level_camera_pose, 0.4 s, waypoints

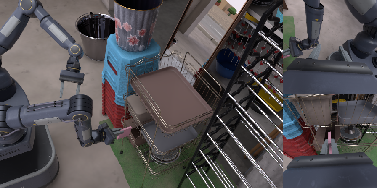R 14 1259 850, 78 37 51, 55 0 -84, 9. L -246 998 853, -7 57 -82, -97 -22 -8, 60. Camera 1684, 8 74 67, 99 -10 0
R504815463578537551555500416009 L439750463493557418403478492060

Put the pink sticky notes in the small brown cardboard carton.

R529825479579539547551500414000
